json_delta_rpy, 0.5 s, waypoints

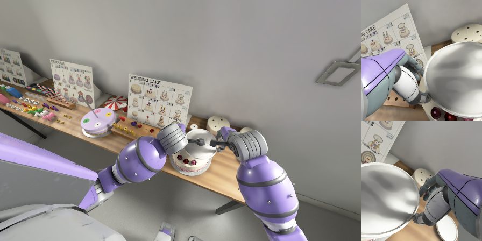R 421 -37 163, 2 10 -100, 99 11 3, 38, tips 15 20 124, 24 73 125, 6 73 125, -10 40 66. L 381 123 161, 6 -8 -99, -92 -38 -3, 38, tips 15 -20 124, 24 -74 126, 6 -73 125, -10 -40 66. Base. Head 20 48. Camera 99 27 635, 63 23 -74, 34 -94 0

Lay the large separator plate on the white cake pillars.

{"right": {"position": {"x": 8.2, "y": 45.9, "z": -10.9}, "rotation": {"roll": 0.5, "pitch": -0.3, "yaw": 0.0}, "grip": 0.20, "thumb": {"thumb_x": 0.7, "thumb_y": 7.1, "thumb_z": -1.0}, "index": {"index_x": -1.1, "index_y": -3.1, "index_z": 0.1}, "middle": {"middle_x": 0.0, "middle_y": -4.0, "middle_z": -1.0}, "ring": {"ring_x": 0.0, "ring_y": 0.1, "ring_z": -4.2}}, "left": {"position": {"x": 10.9, "y": 35.5, "z": -10.4}, "rotation": {"roll": -0.5, "pitch": -0.2, "yaw": -1.0}, "grip": 0.37, "thumb": {"thumb_x": 6.0, "thumb_y": -2.0, "thumb_z": 0.0}, "index": {"index_x": 1.3, "index_y": 2.5, "index_z": -0.4}, "middle": {"middle_x": 0.0, "middle_y": -0.7, "middle_z": -0.1}, "ring": {"ring_x": 0.0, "ring_y": -0.1, "ring_z": -0.5}}, "base": {"forward": 0.1, "left": -0.3, "turn_left": 0.0}}
